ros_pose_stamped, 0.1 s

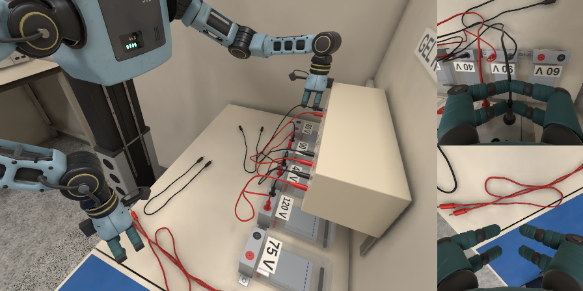R 278 -343 88, 15 0 -99, 89 -44 13, 24, tips 19 -20 109, 19 20 109, -19 20 109, -19 -20 109. L 560 275 187, 2 -14 -99, 0 99 -14, 0, tips 19 5 106, 19 -5 106, -19 -10 107, -19 10 107. Base. Camera 582 -470 580, -36 69 -63, 89 45 -2
right_pose: {position: {x: 0.2782, y: -0.3427, z: 0.0877}, orientation: {x: 0.845, y: 0.529, z: 0.063, w: 0.037}}
right_gripper: {position: 0.0239}
right_thumb: {thumb_x: 0.0186, thumb_y: -0.0201, thumb_z: 0.1091}
right_index: {index_x: 0.0186, index_y: 0.0200, index_z: 0.1088}
right_middle: {middle_x: -0.0186, middle_y: 0.0203, middle_z: 0.1092}
right_ring: {ring_x: -0.0186, ring_y: -0.0201, ring_z: 0.1091}
left_pose: {position: {x: 0.5601, y: 0.2749, z: 0.1869}, orientation: {x: -0.003, y: 0.997, z: -0.071, w: 0.008}}
left_gripper: {position: 0.0000}
left_thumb: {thumb_x: 0.0186, thumb_y: 0.0045, thumb_z: 0.1059}
left_index: {index_x: 0.0186, index_y: -0.0049, index_z: 0.1058}
left_middle: {middle_x: -0.0186, middle_y: -0.0097, middle_z: 0.1066}
left_ring: {ring_x: -0.0186, ring_y: 0.0101, ring_z: 0.1068}
base: {forward: 0.0000, left: 0.0000, turn_left: 0.000}

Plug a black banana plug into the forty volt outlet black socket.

right_pose: {position: {x: 0.2782, y: -0.3427, z: 0.0876}, orientation: {x: 0.845, y: 0.529, z: 0.062, w: 0.037}}
right_gripper: {position: 0.0238}
right_thumb: {thumb_x: 0.0185, thumb_y: -0.0200, thumb_z: 0.1090}
right_index: {index_x: 0.0186, index_y: 0.0199, index_z: 0.1089}
right_middle: {middle_x: -0.0186, middle_y: 0.0209, middle_z: 0.1090}
right_ring: {ring_x: -0.0186, ring_y: -0.0200, ring_z: 0.1092}
left_pose: {position: {x: 0.5720, y: 0.2750, z: 0.1866}, orientation: {x: -0.004, y: 0.997, z: -0.071, w: 0.008}}
left_gripper: {position: 0.0002}
left_thumb: {thumb_x: 0.0185, thumb_y: -0.0084, thumb_z: 0.0940}
left_index: {index_x: 0.0186, index_y: 0.0140, index_z: 0.0850}
left_middle: {middle_x: -0.0186, middle_y: 0.0114, middle_z: 0.0845}
left_ring: {ring_x: -0.0186, ring_y: -0.0117, ring_z: 0.0846}
